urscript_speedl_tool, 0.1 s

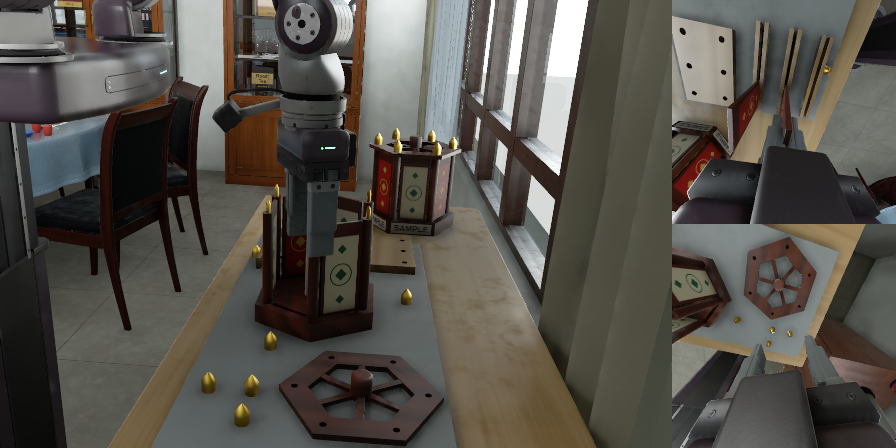R -19 236 649, 1 100 0, 37 0 -93, 58. L -52 316 1191, 0 100 0, -100 0 6, 9. Base. Camera 471, 1 32 95, 100 -4 0

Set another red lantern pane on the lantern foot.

speedl(in_tool([0.000, 0.000, 0.000, 0.00, 0.00, 0.00]), a=5) # right
rq_move(98) # right
speedl(in_tool([0.165, 0.068, -0.051, -0.06, 0.01, -0.09]), a=5) # left
rq_move(255) # left
set_base([0.000, 0.000, 0.00])
